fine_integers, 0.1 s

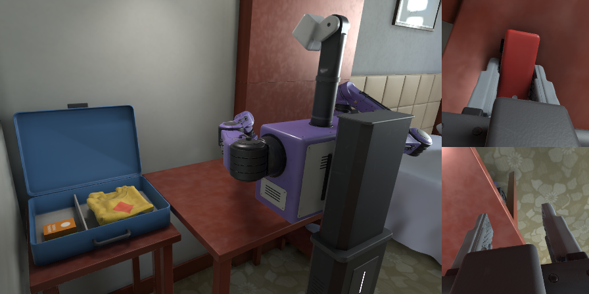R 300 -450 232, 0 0 -100, -18 -98 0, 60. L 600 -181 87, 11 -36 -93, -95 -31 0, 38. Base. Camera -493 684 587, 80 -50 -32, -52 -85 4
30000,-45034,23212,31292,-2770,36,6006,59951,-18072,8651,23293,-16930,4507,3765,0,0,0

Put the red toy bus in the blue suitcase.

29985,-45022,23249,31287,-2770,39,6006,59815,-17883,10512,23290,-16920,4517,3220,6,-2,-5
